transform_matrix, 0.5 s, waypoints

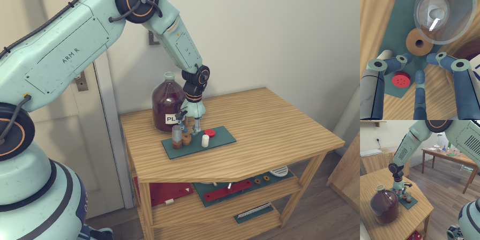R 504 190 53, -1 0 -100, 0 100 0, 28, tips 0 -23 147, 19 11 146, -19 11 146. Base. Camera 186 -448 628, 31 74 -59, 93 -37 2
matrix: -1.000 -0.001 -0.007 0.504 -0.001 1.000 -0.002 0.190 0.007 -0.002 -1.000 0.053; gripper: 0.028; thumb: 0.000 -0.023 0.147; index: 0.019 0.011 0.146; middle: -0.019 0.011 0.146
base: 0.000 0.000 0.000

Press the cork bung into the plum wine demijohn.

matrix: -0.997 0.083 -0.006 0.495 0.083 0.997 -0.001 0.185 0.006 -0.001 -1.000 0.074; gripper: 0.053; thumb: 0.000 -0.035 0.147; index: 0.030 0.018 0.147; middle: -0.030 0.017 0.147
